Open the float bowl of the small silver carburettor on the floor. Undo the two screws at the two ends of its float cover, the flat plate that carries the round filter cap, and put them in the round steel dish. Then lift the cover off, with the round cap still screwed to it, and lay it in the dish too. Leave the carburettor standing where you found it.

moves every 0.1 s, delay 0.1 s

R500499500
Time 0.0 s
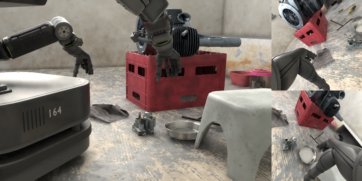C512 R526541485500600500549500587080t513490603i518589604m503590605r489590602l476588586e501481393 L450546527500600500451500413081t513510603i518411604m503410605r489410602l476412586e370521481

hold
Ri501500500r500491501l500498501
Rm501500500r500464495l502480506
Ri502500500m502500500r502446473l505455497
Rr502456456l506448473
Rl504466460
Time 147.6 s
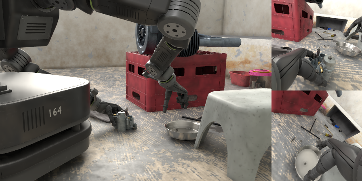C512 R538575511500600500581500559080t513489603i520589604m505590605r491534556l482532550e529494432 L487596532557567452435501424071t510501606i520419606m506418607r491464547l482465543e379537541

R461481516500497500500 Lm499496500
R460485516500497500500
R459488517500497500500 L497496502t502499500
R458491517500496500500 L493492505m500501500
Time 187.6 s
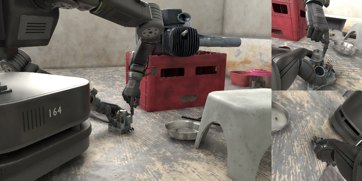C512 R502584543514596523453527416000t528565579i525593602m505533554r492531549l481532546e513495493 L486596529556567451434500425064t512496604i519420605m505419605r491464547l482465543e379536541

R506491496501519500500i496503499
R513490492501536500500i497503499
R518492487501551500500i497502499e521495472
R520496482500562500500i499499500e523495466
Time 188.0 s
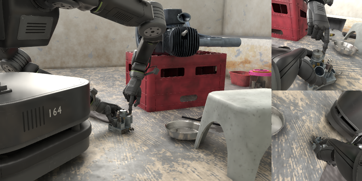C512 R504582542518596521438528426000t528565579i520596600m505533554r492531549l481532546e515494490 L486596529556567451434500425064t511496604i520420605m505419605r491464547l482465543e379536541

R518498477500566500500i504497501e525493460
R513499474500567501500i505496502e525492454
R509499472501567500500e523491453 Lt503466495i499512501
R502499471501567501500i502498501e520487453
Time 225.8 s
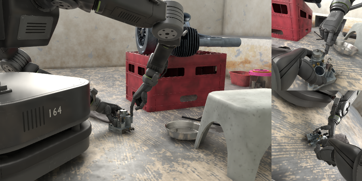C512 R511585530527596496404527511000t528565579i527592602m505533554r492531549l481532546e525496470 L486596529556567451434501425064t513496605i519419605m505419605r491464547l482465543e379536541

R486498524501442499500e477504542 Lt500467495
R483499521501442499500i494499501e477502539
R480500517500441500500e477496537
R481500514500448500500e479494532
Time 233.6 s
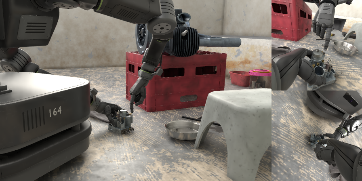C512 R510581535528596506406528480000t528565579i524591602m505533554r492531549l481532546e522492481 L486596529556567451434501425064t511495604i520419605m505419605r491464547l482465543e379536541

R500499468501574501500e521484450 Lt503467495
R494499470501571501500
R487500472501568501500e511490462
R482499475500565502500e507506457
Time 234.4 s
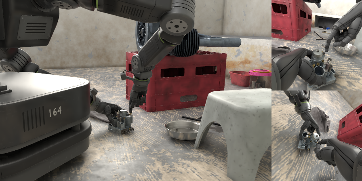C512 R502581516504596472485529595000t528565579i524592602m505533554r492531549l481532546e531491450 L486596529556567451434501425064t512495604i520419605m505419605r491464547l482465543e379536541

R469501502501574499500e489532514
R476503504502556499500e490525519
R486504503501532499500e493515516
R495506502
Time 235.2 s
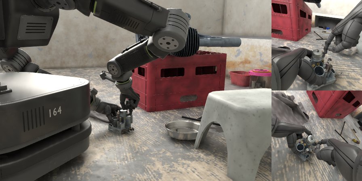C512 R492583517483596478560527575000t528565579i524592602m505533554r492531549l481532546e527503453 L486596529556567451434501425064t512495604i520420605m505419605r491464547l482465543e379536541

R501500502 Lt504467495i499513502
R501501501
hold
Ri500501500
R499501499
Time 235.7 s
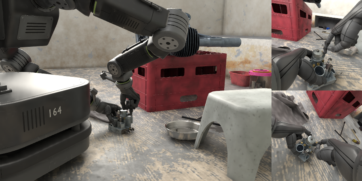C512 R492584518483596479560527576000t528565579i524591602m505533554r492531549l481532546e527503454 L486596529556567451434501425064t513496605i520419605m505419605r491464547l482465543e379536541

hold
Ri501502500
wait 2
R504501498499490500500i501501499
R509501496499478500500i501502499
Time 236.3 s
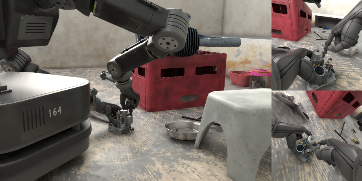C512 R492584517483596479560527576000t528565579i524591603m505533554r492531549l481532546e527503454 L486596529556567451434501425064t513496605i520419605m505419605r491464547l482465543e379536541

R516501495499462500500i501501499
R521501496499451500500i501502499e508477490
R525501500499444501500i501502499e508474497
R525501504499442501500e507473507
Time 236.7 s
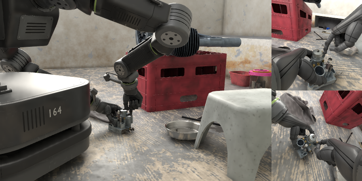C512 R496584516492596474529527592000t528565579i525592602m505533554r492531549l481532546e529499450 L486596529556567451434501425064t513496605i520419605m505419605r491464547l482465543e379536541

R525500508499442500500 Lt501467495i499513501
R524500513500442500500i499502499
R521499517500442500500
R519499521501442500500
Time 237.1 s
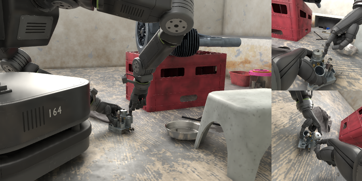C512 R505584518510596474465528589000t528565579i526593602m505533554r492531549l481532546e531491454 L486596529556567451434501425064t513496605i519419605m505419605r491464547l482465543e379536541

R514499524500442500500i497501500
R510499525500442500500
R504499526500442500500i496500501
R500499526500441500500i497498501e483511543
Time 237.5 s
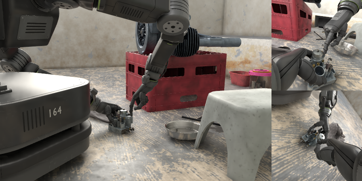C512 R511584526524596486416528547000t528565579i525595601m505533554r492531549l481532546e528492464 L486596529556567451434501425064t513496605i519419605m505419605r491464547l482465543e379536541

R496500526500441500500e480508544
R492500525500441499500i499499500e478507544
R488500523500442499500i499498501e476506542
R484500521500442499500e476504538
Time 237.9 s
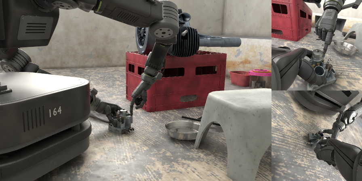C512 R510584535527596505405527483000t528565579i523594601m505533554r492531549l481532546e522496478 L486596529556567451434501425064t512496605i519419605m505419605r491464547l482465543e379537541

R481500518500441499500i500497501e476501536
R479500515500444499500e478495532
R484500510500460499500e484493523
Re491494513
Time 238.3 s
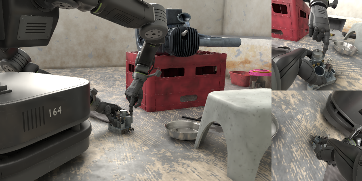C512 R504584541518596520437527427000t528565579i523593602m505533554r492531549l481532546e515496490 L486596529556567451434501425064t512496605i519419605m505419605r491464547l482465543e379536541

Ri500496501
hold
hold
R503494499501507500500
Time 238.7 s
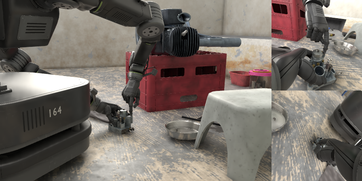C512 R502584543514596523451527417000t528565579i524594601m505533554r492531549l481532546e513495493 L486596529556567451434501425064t512496605i519419605m505419605r491464547l482465543e379537541

R507490497501518500500
R515489491501538500500i500495502
R520492485500557500500i500500501e523494468
R521496478500570500500i500502500e527493459
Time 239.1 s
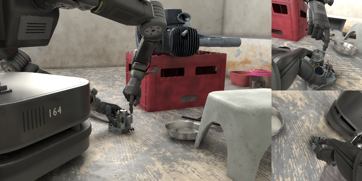C512 R504582542518596521437528428000t528565579i524590602m505533554r492531549l481532546e516494490 L486596529556567451434501425064t512496604i519419605m505419605r491464547l482465543e379537541

R519498473500575500500e528491453
R512499469500576500500e527489447
R506499467501576500500e524486447
R498499468501573501500e519483452
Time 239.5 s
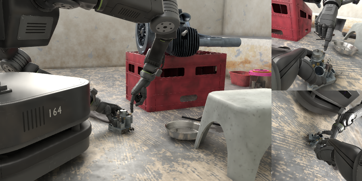C512 R511581533529596500404529499000t528565579i524592602m505533554r492531549l481532546e525491475 L486596529556567451434501425064t512496604i519419605m505419605r491464547l482465543e379537541

R491499470501569501500e514483459
R485499474501566501500e509496462
R479499477501564502500e505513457
R476499481501565501500e500528457
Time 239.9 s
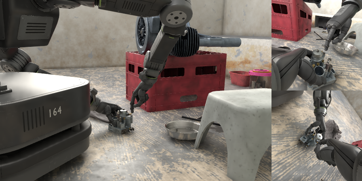C512 R509581522520596479435529570000t528565579i524592602m505533554r492531549l481532546e530485460 L486596529556567451434501425064t512495604i519419605m505419605r491464547l482465543e379536541

R474499486501568500500
R472499492501572499500
R470501499501575499500
R471502504502569499500e490529518
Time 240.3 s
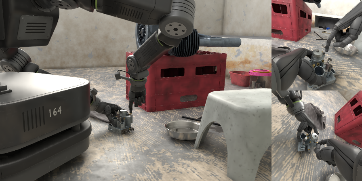C512 R500581516499596471504529596000t528565579i524592602m505533554r492531549l481532546e530495448 L486596529556567451434501425064t512496604i519419605m505419605r491464547l482465543e379536541

R480501505502547499500e492519519
R490500503
hold
hold
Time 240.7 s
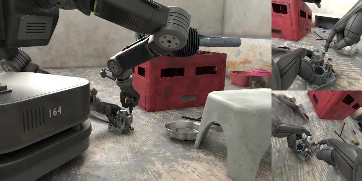C512 R492581517483596479559527576000t528565579i524592602m505533554r492531549l481532546e527502453 L486596529556567451434501425064t512496604i519419605m505419605r491464547l482465543e379536541

hold
R505500498500487500500
R510500496500475500500
R515501496500466500500
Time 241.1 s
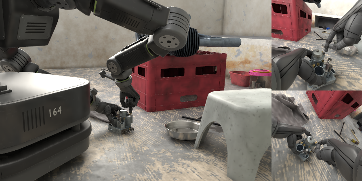C512 R492582517484596478558527577000t528565579i524592602m505533554r492531549l481532546e527502453 L486596529556567451434501425064t512495604i519419605m505419605r491464547l482465543e379536541

R515501497500466500500
R511500499500476500500
R506500499
hold
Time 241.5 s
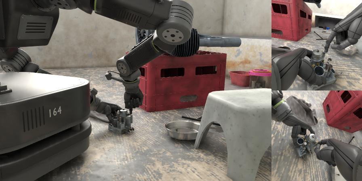C512 R497582516493596474525527593000t528565579i524592602m505533554r492531549l481532546e529497449 L486596529556567451434501425064t512496604i519419605m505419605r491464547l482465543e379536541

hold
hold
R500501499500500500500
R500502499
R500504500
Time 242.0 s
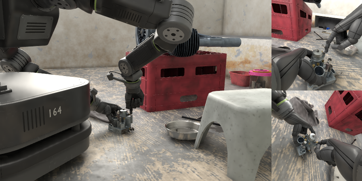C512 R497582515494596473522527594000t528565579i524592602m505533554r492531549l481532546e529497449 L486596529556567451434501425064t512496604i519419605m505419605r491464547l482465543e379536541

R500504500
R500503500
hold
Ri501500500
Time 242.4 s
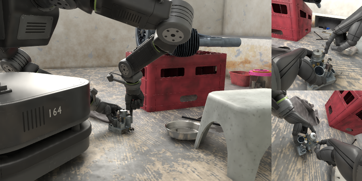C512 R497584515494596474522527594000t528565579i524592602m505533554r492531549l481532546e529498449 L486596529556567451434501425064t512495604i519419605m505419605r491464547l482465543e379536541

hold
hold
R499501500i501501499
R499501501
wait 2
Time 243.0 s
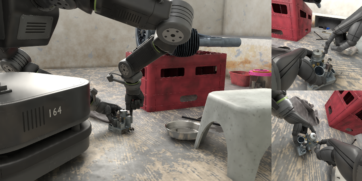C512 R497584516494596474522527594000t528565579i524592602m505533554r492531549l481532546e529498449 L486596529556567451434501425064t512496604i519419605m505419605r491464547l482465543e379536541

R500501500i501500500
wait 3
R500501500
hold
Ri501501500
hold
hold
R499501500i501503500
R499501501i501503499
hold
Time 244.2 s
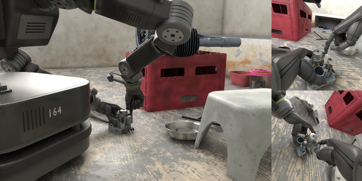C512 R497584516494596474522527594000t528565579i524592603m505533554r492531549l481532546e529498449 L486596529556567451434501425064t512496604i519419605m505419605r491464547l482465543e379536541

Ri500500499
R500500500i501503499
hold
hold
R500501500i500503499
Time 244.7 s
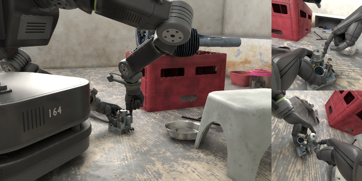C512 R497584516494596474522527594000t528565579i525592603m505533554r492531549l481532546e529498449 L486596529556567451434501425064t512496604i519419605m505419605r491464547l482465543e379536541

Ri500504498
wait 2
R504501500499491500500
R508501500499481500500e503490503
R514500502499468500500e504485506
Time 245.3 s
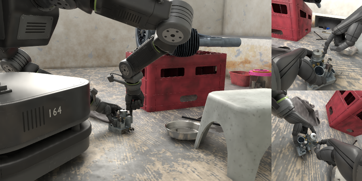C512 R498584516495596473518527595000t528565579i524592602m505533554r492531549l481532546e529498449 L486596529556567451434501425064t512495604i519419605m505419605r491464547l482465543e379536541

R518500504499459499500e504482511
R520500508499453499500
R520500511499451499500
R518501514500450500500i500504498
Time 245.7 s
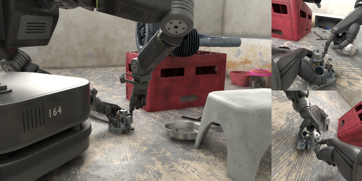C512 R504584518508596474473528592000t528565579i525592602m505533554r492531549l481532546e530492451 L486596529556567451434501425064t512496604i519419605m505419605r491464547l482465543e379536541

R516501516500450500500i500505498
R513501519500450500500
R510500521499450499500i499504499
R506500522500450499500i498505499
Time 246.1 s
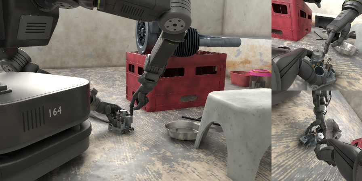C512 R510584523521596483426527562000t528565579i526592602m505533554r492531549l481532546e530490459 L486596529556567451434501425064t512496604i519419605m505419605r491464547l482465543e379536541

R503501523500450499500
R500501523500450499500e485510539
R497501523500449499500i497504498e482508541
R493501522500450499500i497504498e481506541
